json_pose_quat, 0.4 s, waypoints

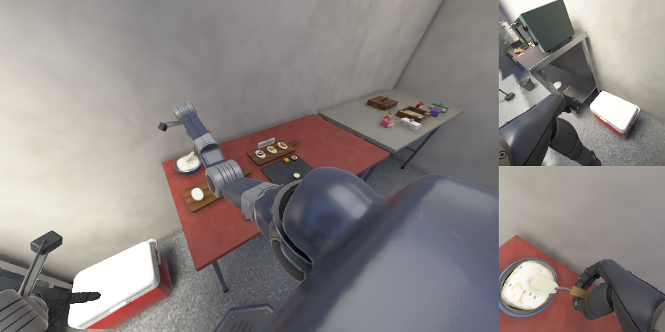R 719 -437 149, -7 -15 -99, 87 -49 1, 15, tips 16 31 124, 24 61 125, 6 61 125, -10 43 56, -22 41 51. L 434 130 173, 18 -21 -96, -73 -68 1, 96, tips 15 12 123, 21 -106 124, 4 -106 125, -13 -107 122, -28 -104 102. Base. Head -51 43. Camera 87 -65 623, 46 -57 -68, -78 -63 0
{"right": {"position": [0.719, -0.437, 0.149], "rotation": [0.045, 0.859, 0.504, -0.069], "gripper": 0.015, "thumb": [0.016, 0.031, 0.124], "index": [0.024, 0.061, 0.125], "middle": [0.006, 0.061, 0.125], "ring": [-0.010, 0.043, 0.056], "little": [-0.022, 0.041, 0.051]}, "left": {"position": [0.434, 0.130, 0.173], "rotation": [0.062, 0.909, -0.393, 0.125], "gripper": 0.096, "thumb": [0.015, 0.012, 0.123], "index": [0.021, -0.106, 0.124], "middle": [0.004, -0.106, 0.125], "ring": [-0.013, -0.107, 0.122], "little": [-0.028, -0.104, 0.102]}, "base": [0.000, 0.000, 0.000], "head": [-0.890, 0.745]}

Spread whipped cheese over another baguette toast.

{"right": {"position": [0.648, -0.434, 0.148], "rotation": [0.003, 0.862, 0.506, -0.005], "gripper": 0.000, "thumb": [0.018, 0.051, 0.117], "index": [0.022, 0.052, 0.122], "middle": [0.006, 0.051, 0.121], "ring": [-0.011, 0.042, 0.056]}, "left": {"position": [0.433, 0.130, 0.173], "rotation": [0.061, 0.909, -0.393, 0.126]}, "base": [0.000, 0.000, -0.001]}
